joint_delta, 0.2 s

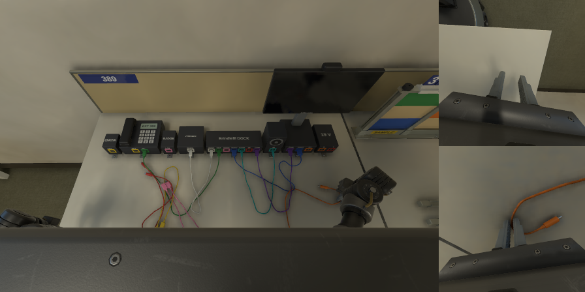R joints 2 2 38 86 17 -89 -21, 338 -496 15, 0 0 -100, 56 83 0, 9. L joints -3 -6 64 108 3 -101 -77, 194 530 76, 0 0 -100, 17 99 0, 30. Torso joints 900. Base. Head 0 60. Camera 117 0 829, 50 0 -87, 0 -100 0

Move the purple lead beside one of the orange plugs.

R500500500500500500500507 B500500500 E500499
